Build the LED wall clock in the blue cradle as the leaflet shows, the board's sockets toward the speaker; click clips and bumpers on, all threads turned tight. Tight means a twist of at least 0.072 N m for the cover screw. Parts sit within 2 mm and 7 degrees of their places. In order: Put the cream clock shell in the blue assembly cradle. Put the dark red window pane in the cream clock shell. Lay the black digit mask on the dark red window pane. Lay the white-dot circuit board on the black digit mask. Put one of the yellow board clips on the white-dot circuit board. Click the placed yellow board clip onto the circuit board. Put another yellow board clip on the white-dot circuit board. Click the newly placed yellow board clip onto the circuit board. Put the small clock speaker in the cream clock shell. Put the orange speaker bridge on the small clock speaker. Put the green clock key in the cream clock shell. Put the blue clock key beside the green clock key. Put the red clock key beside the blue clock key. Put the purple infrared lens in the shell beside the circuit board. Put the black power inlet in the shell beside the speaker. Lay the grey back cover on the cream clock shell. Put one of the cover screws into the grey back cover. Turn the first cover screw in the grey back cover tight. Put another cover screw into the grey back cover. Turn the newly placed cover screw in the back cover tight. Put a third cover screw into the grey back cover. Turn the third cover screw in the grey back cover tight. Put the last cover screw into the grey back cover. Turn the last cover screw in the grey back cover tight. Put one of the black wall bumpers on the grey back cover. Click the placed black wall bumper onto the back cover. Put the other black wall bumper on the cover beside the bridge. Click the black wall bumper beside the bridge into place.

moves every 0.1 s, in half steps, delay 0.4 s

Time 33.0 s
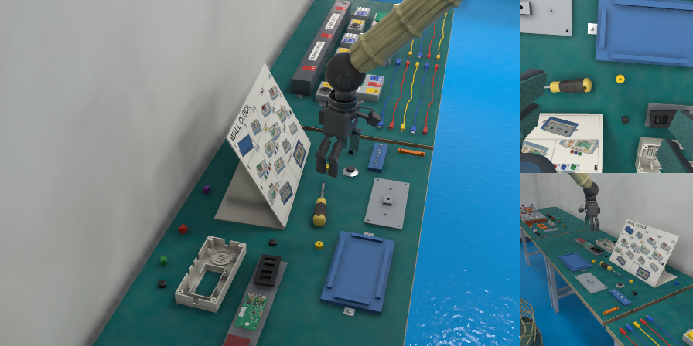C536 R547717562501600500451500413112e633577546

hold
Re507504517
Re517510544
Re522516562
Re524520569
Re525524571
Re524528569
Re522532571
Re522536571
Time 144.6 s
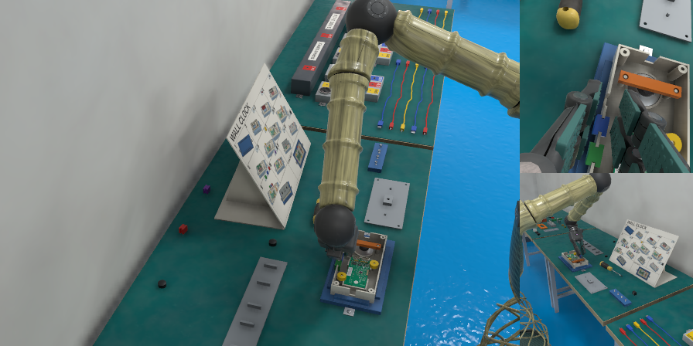C536 R550760537518578560595501470022e563642595

R383502541492502506500e500520518
R379500542492502506500e498524517
R378500544493502507500e496526513
R378500544493500507500e493526505
R379502542493500507500e490528496
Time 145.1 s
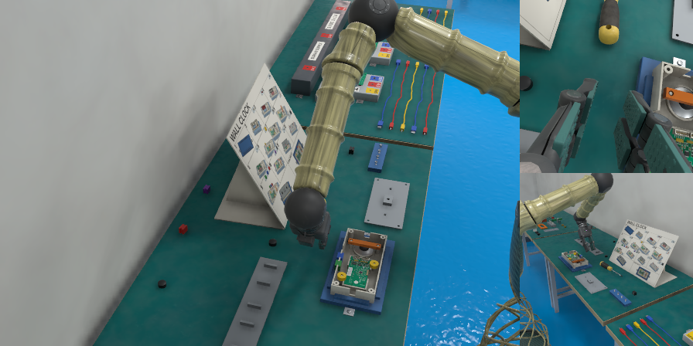C536 R531757543517581556595501469030e565643601

R379500542492502509500e487532491
R378500541492502509500e485536487
R379502542493500507500e482540478
R381504541493500507500e479548473
R385516539495502509500e478560467
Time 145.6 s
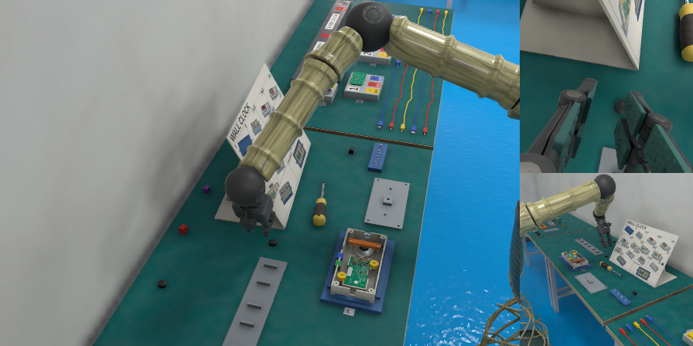C536 R498758554514586549594503466030e563651603

R394528537495502509500
R422526527496500507500
R451514516498500506500
R478504504
hold
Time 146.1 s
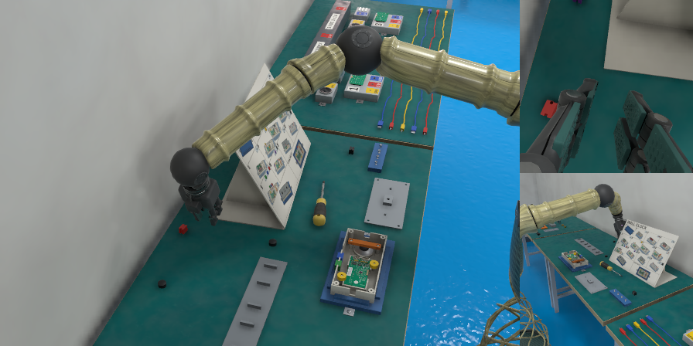C536 R468758565511590543593506464030e557664596

hold
hold
hold
R500500500
R499504499500500500494
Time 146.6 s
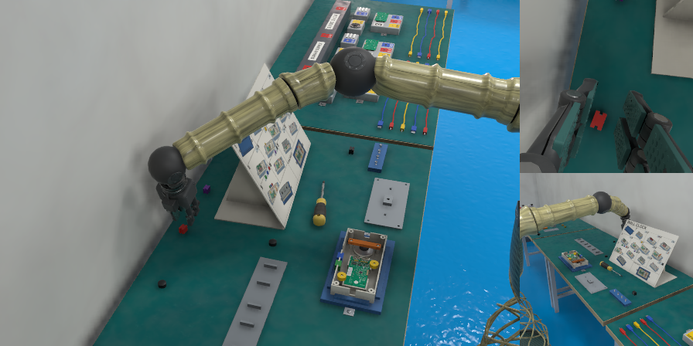C536 R453763570509591540592508463030e554672589

R499508499
R497516497
R496524499
R499526499
R499520499
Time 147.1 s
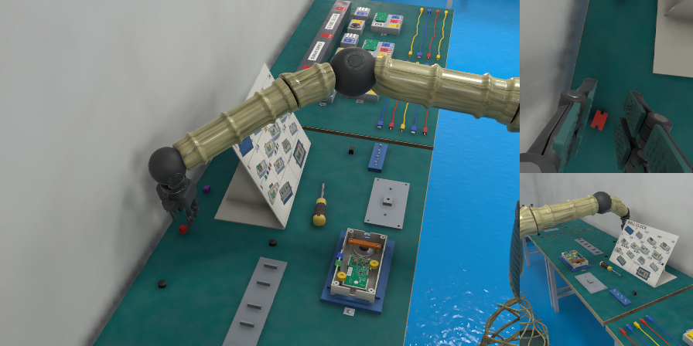C536 R453763570508591540592508463030e554672589

R500510500
hold
hold
R501500499500500500476
Re502504504
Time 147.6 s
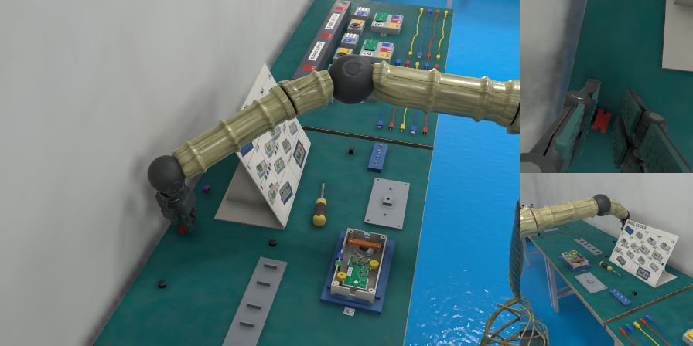C536 R452769569508591540592508463024e554676587

hold
hold
hold
hold
R506486500
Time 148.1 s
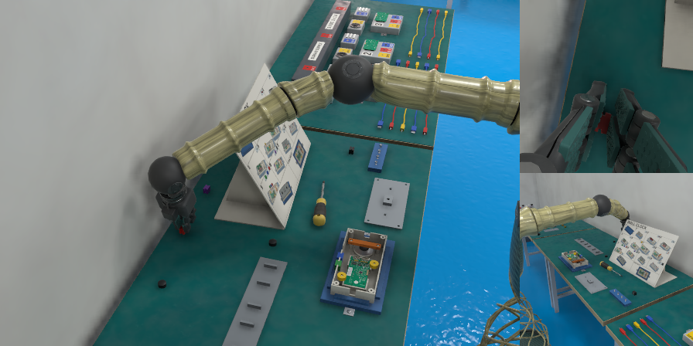C536 R452769569508591540592508463013e554676588

R517470496
R547450486e518444543
R579442477499498499500e531424565
R606452471498498496500e538424571
R623472467497498495500e536434564
R628492464498498493500e536446556
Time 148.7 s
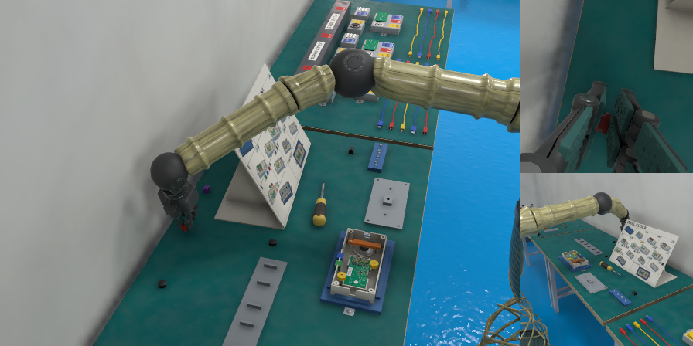C536 R455765569508591541592509463013e554673590

R631498464498498493500e532456548
R631500464498498493500e529466542
R630500466500498494500e529468537
R631500464500498494500e526472531
R630500463498498493500e523474526
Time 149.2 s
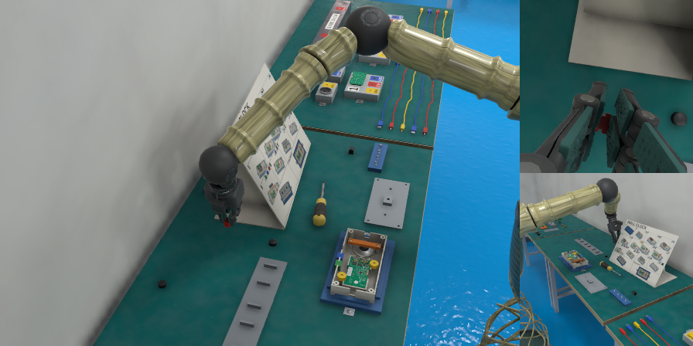C536 R486757561508591540594507466013e564654607

R630500463497498495500e520476520
R628502464498498496500e516480515
R625502464500498494500e512484508
R614500468500498494500e507488504
R588500477498498496500e504492501
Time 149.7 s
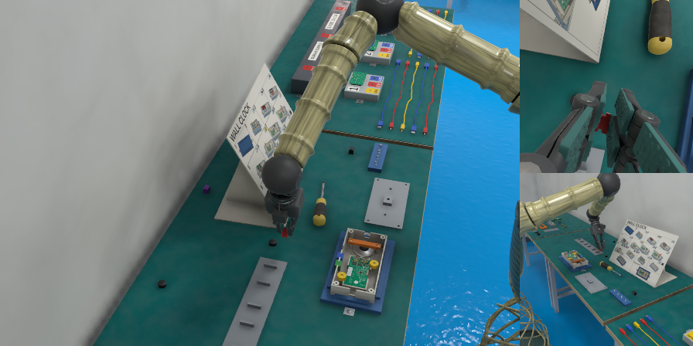C536 R521756552510591540595503468013e571645616

R556502485e503496503
R525502493
R508500497500500497500
hold
R499500499
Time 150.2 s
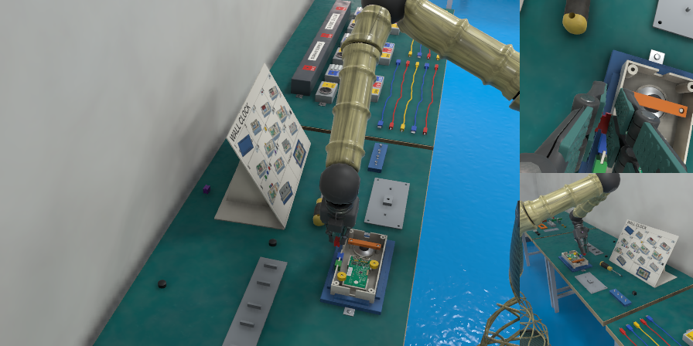C536 R549756544511591540596501471013e575640619

hold
R500506500
R501510501499498501500
R501510501
R501506501
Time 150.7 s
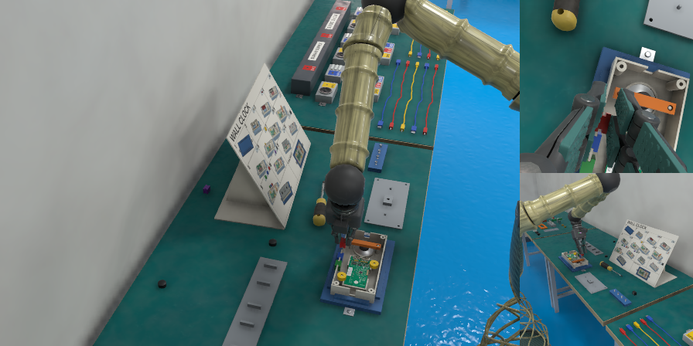C536 R552757543512591539596500471013e575640619

R500506500
R500508500
hold
hold
hold
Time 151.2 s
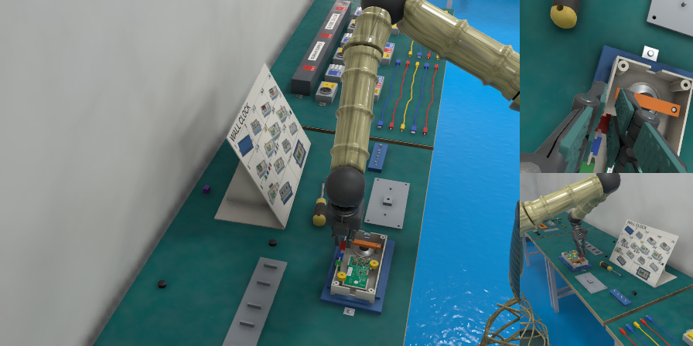C536 R552758544511591539596500472013e575640619

R499502499
R499506499
R500512500
R501514499e495514503
R501512499
R500508500500500500510
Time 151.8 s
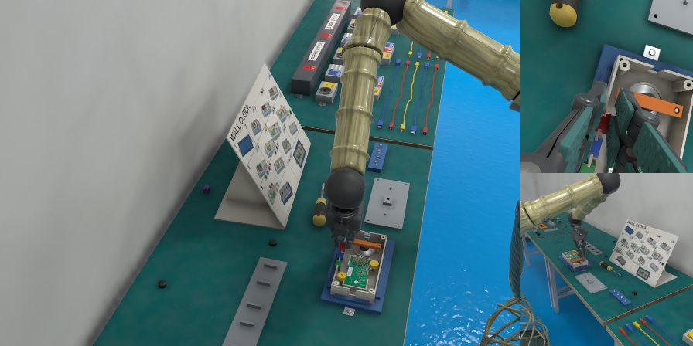C536 R552760544511591539596500472013e574641618

R500504500500500500509
hold
hold
hold
hold
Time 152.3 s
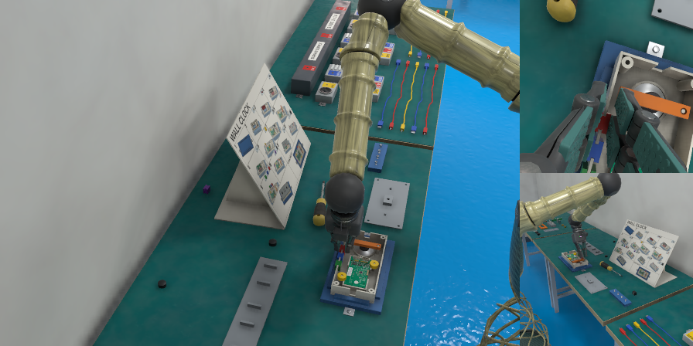C536 R552763544511591539596500472013e573644618

hold
hold
R500496500
R500490500e501490501
R501480499e500480500
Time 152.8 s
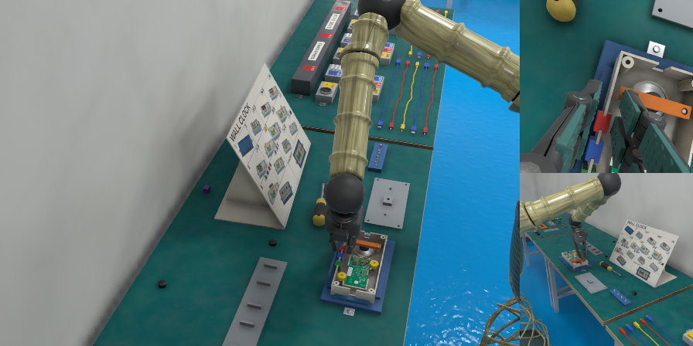C536 R552763544511591539596500472022e573644618

R501468499e500470500
R500460500e500460500
R500452500e501452501
R500446500e503450500
R501452499e503454500
R500462500e500462500
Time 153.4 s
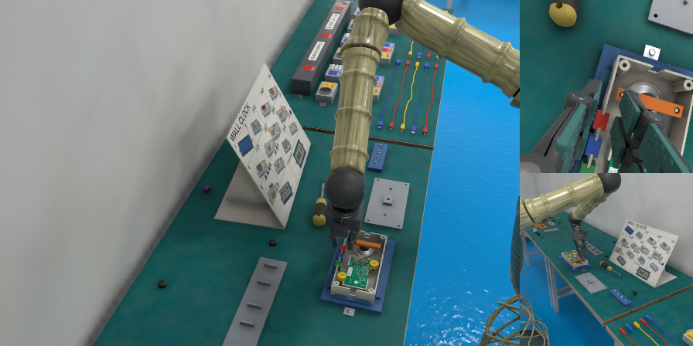C536 R552760544511591539596500472022e573640618

R500464500e499464499
R499460499e500460500
R500460497e500460500
R501462499e500462500
R500464500e500464500
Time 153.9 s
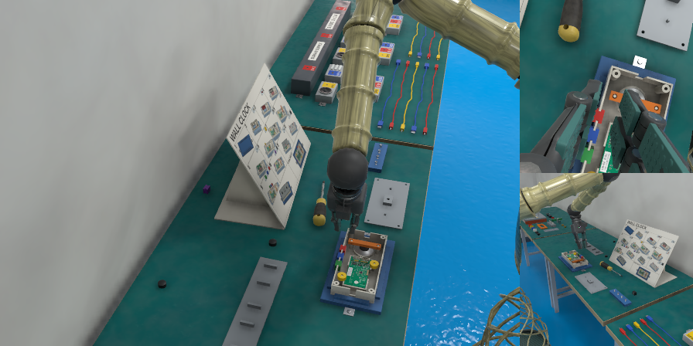C536 R552746544511591539596500472022e574627619

R500464500e500464500
R500464500e500464500
R500464500e500464500
R500464500e499464501
R500460500e500460500
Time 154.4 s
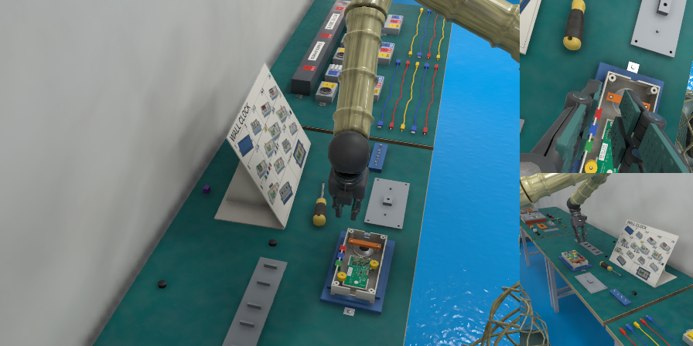C536 R552736544511591539596500472022e574617618

R500460500e500460500
R501462499e500462500
R501462499e500462500
R500462500e500462500
R500462500e500462500
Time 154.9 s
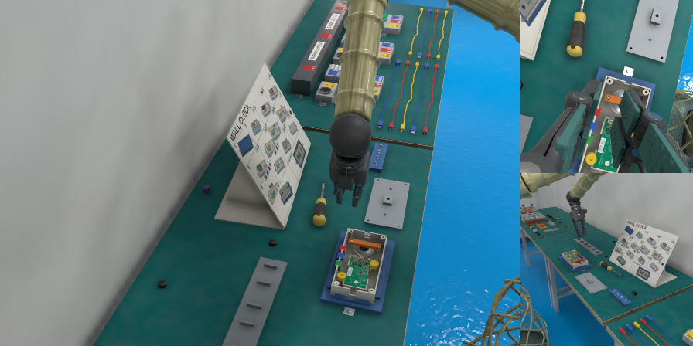C536 R552725544511591539596500472022e574606619

R500464500e500464500
R500470497e497470500
R500480497e496478499
R500492500e497490500
Re500496503
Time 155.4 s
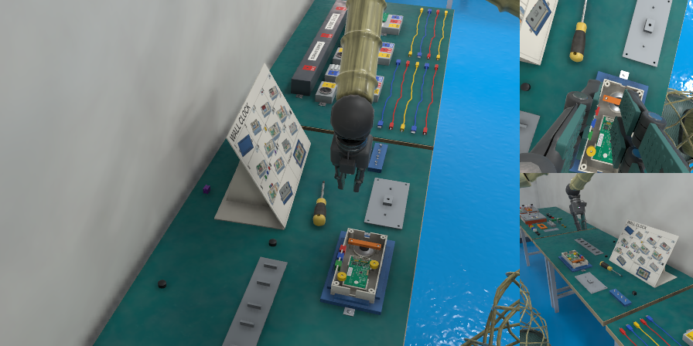C536 R552715544511591539596500472022e574596619

hold
hold
hold
B500500501
B502500509
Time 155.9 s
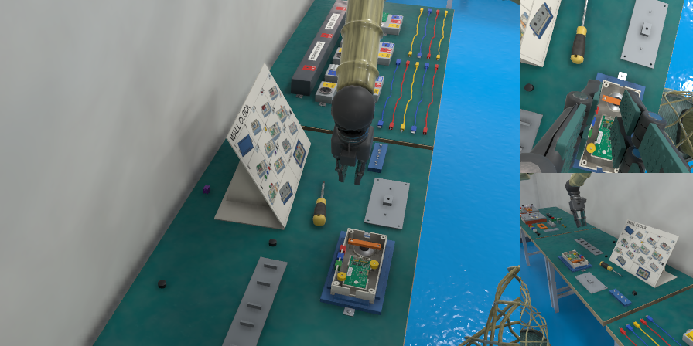C536 R552711544511591539596500472022e573591618

B506500524
R497500497 B511500540
R494502495 B514501553
R495502493 B516501562
B518501566
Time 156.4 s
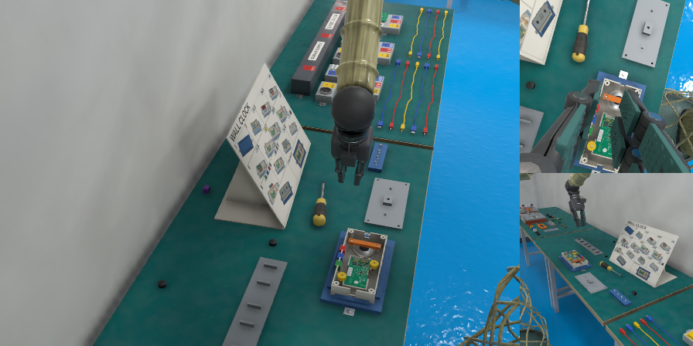C536 R551710542510592539596500474022e572591617

B518501567
B516501563
B514501554
B511501540
R503498503 B507500525
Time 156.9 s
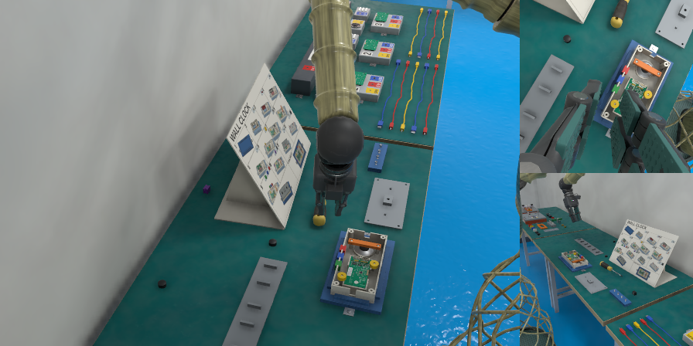C536 R536710512502591540600500495022e542591593

R503498505
R503498505
hold
hold
hold
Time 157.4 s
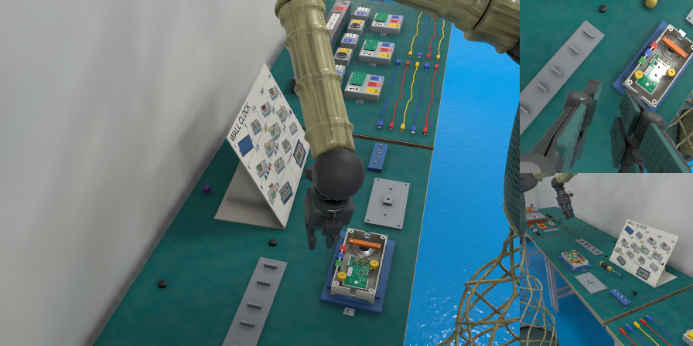C536 R530711490496591541599500511022e521591567

R488506511500502500508
R472516526500504500500
R446530548499508501500e500522545
R426542568500512503500e501528559
R414548579501512501500e502532564
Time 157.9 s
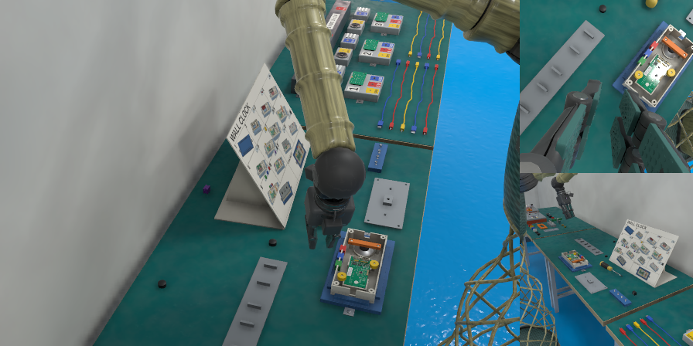C536 R530711490496591540599500511022e521591567

R410548580500512503500e505532561
R410550580500514503500e505532555
R408550582500514503500e504534549
R407550583500514503500e504536547
R408550582500514503500e504538541
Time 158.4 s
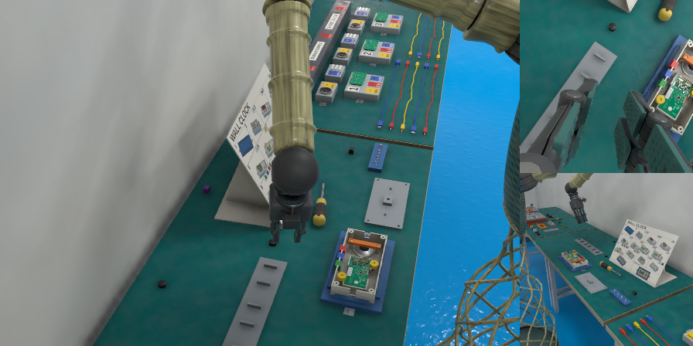C536 R512721507499591541600501501030e521597579

R408550582502512504500e502540531
R408550582502512504500e501538525
R408550582500512503500e500542521
R407550580499514504500e498548517
R407550580500514506500e498548511
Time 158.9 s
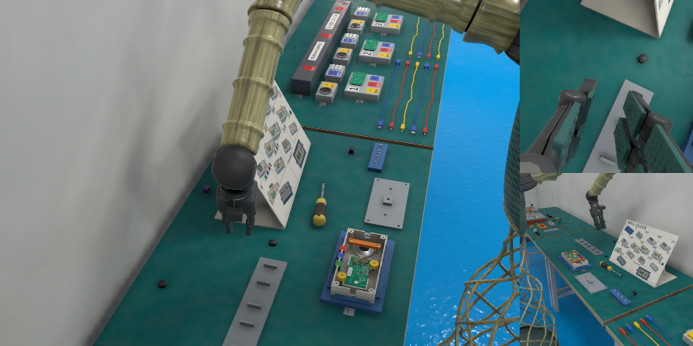C536 R487735529503591540599502487030e522607593

R413548580502512504500e494548500
R429542579502510504500e498544506
R452534581500508503500e505534521
R482522583500504503500e513516536
R506516583e520502547
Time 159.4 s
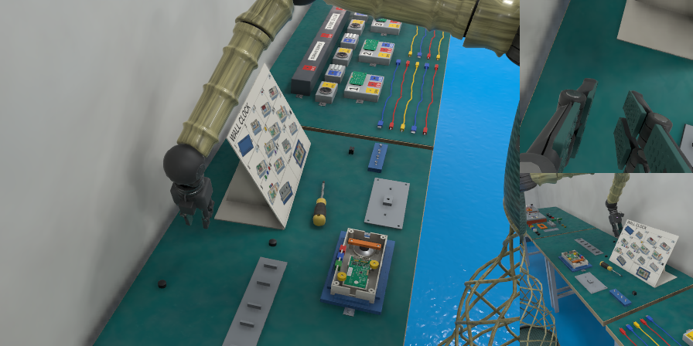C536 R462749551507591540597504475030e522620598

R519512584e524496554
R522510584e527496557
R522512584e529498555
R522510584e529498552
R522510584e531504555
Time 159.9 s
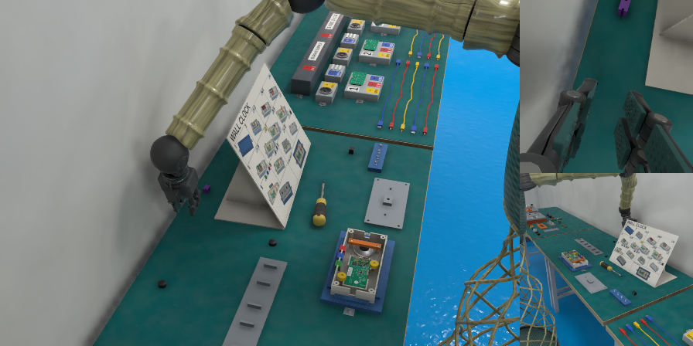C536 R455757574508591540595505470030e524627605

R522510584e531506552
R522510581e530500545
R520510574e528502541
R514506553e522500530
R510504533e512500516
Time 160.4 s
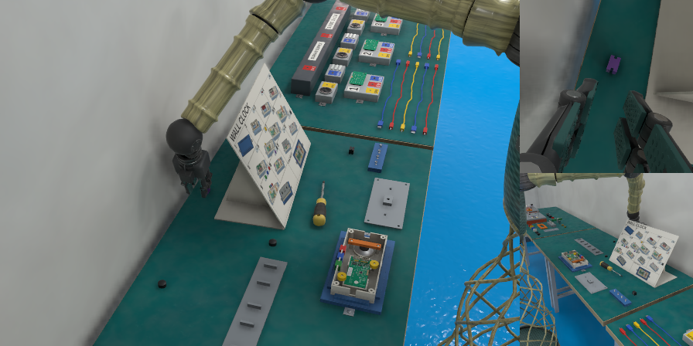C536 R460760595507591540595506470030e532627620

R505500515e505500507
Re503504505
hold
hold
R501504496500500500494
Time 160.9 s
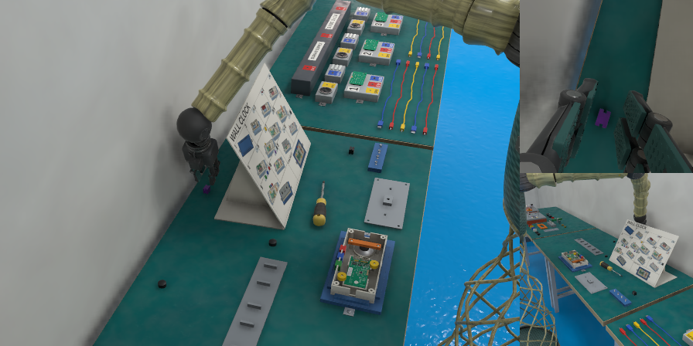C536 R464762613507591540595505470030e539627629

R501510496500498500500
R501522496
R500528497
R501524499
R500514500
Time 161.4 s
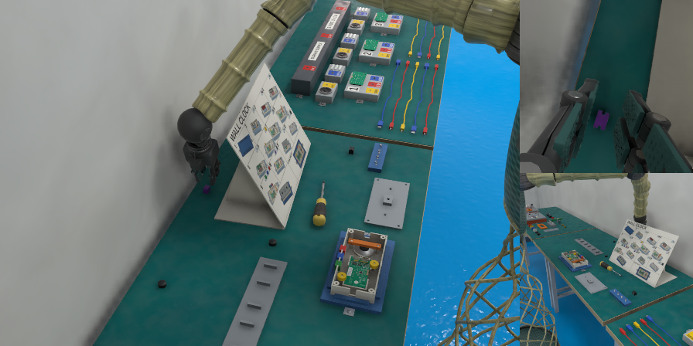C536 R465763613507591540595505470028e539628630

R501506499
hold
hold
R501498499500500500476
hold
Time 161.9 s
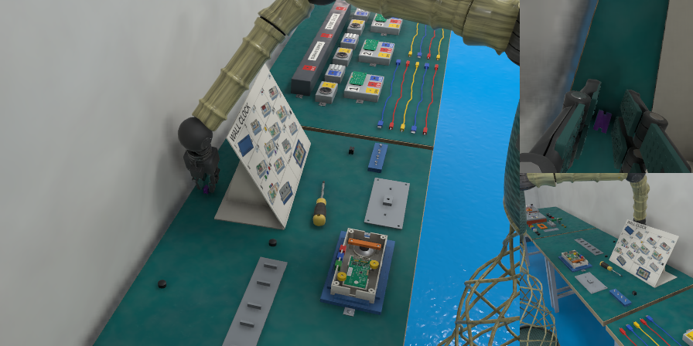C536 R465769613507591540596505471024e537631628

hold
hold
hold
hold
hold
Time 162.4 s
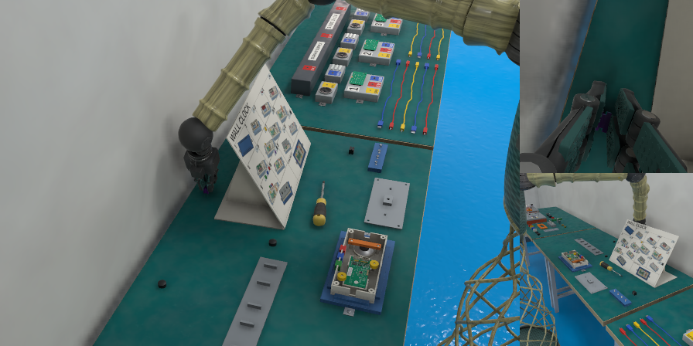C536 R465769612507591540596505471013e537631628

R500490500
R500478500
R501460496e508478509
R499446489e511472512
R494448471501500499500e501474499
R486458447e485484478
R481478422e472492459
R478490408e466498448
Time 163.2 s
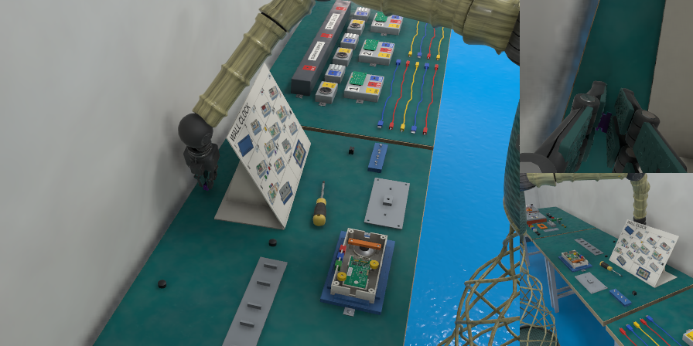C536 R465765612507591540596506471013e538628629

R477498402e461504438
R476498404e462506437
R478500405e465508437
R479500403e468508437
R479498403e469508435
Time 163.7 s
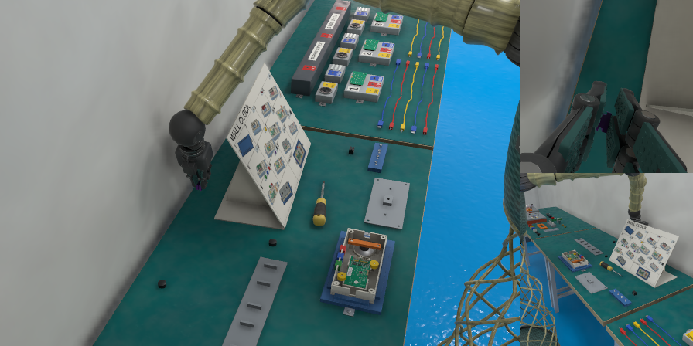C536 R462756599507591540596505471013e534624622

R485498406e474506439
R512500411499500501500e480500453
R543500418e488492471
R578498430500498500500e500482494
R604498437499492499500e501478501
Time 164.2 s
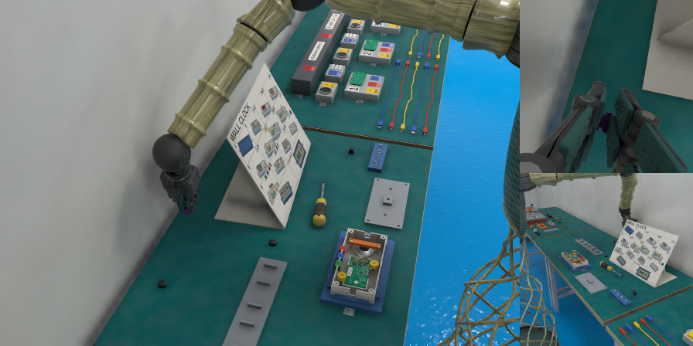C536 R455756571508591541596505471013e524626604

R616502440499478499500e503476503
R617500438500462497500e501472496
R620502438501446496500e498474485
R620500438501436496500e496474480
R620502438501432496500e493480472
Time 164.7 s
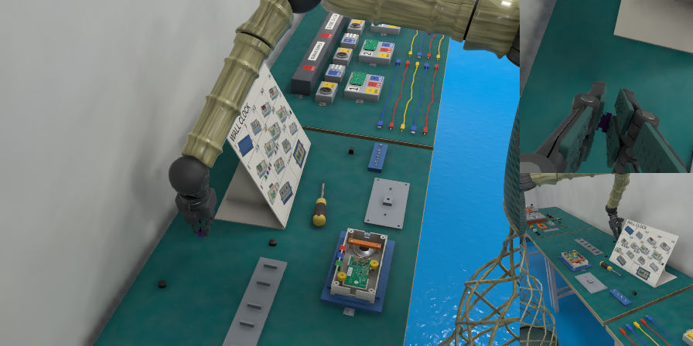C536 R470756550506591541596506474013e522623598

R618502439500432497500e489484458
R620504438501432496500e486488450
R620504438501432496500e484494443
R617502438501432496500e485506433
R617502438503432497500e481506425
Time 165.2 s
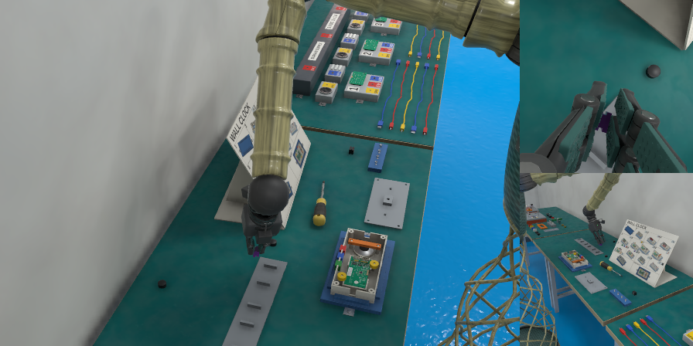C536 R502756533486591539597504525013e521616593

R614504441503434497500e482512415
R606502444501438499500e485516414
R578502457501454499500e489514434
R550502474501472499500e495512455
R522502490501488499500e497504479
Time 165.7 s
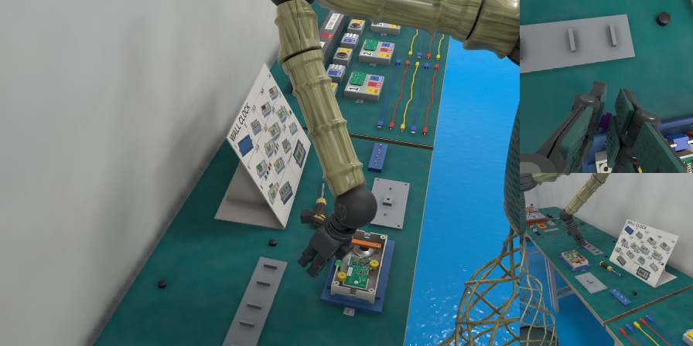C536 R534757517467591525562501578013e517615576

Re499500499
hold
hold
R499502501500498500500
R499504501499496499500
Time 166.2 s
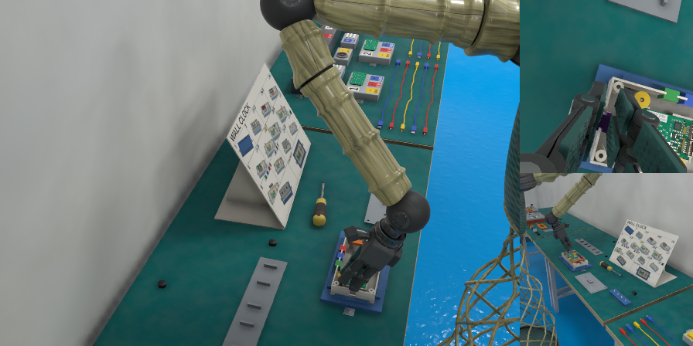C536 R553757507461591513529499596013e514619560

R499504501
R499504501
R500506500
R501508499
hold
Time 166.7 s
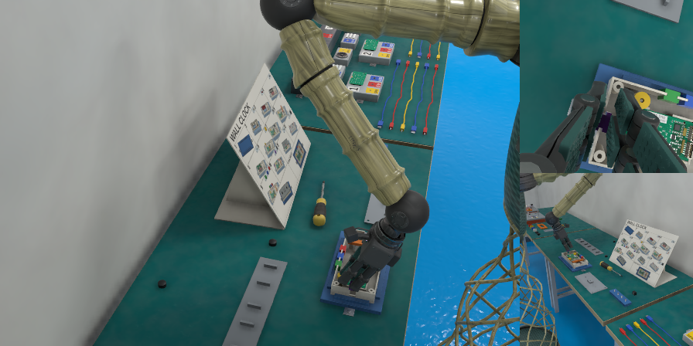C536 R552758508462592512528499596013e514619560

hold
hold
R500502500
R500506500
R500512500
